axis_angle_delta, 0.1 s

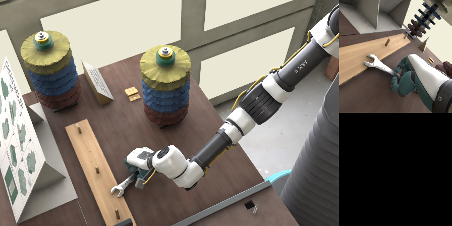R 451 -564 5, 8 -9 -99, -14 -99 8, 6, tips 18 31 107, 18 61 109, 7 44 68, -10 41 60, -22 41 55. Base. Camera 940 -106 1242, -49 -33 -81, -56 83 0

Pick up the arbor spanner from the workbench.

position: 0.0 0.0 0.0; rotation: 0.40 0.75 -0.52 0.1; gripper: 1.3; thumb: 0.0 -0.5 0.1; index: 0.0 0.3 0.0; middle: 0.0 0.0 -0.1; ring: 0.0 0.0 0.0; little: 0.0 0.0 0.0
base: 0.0 0.0 0.0
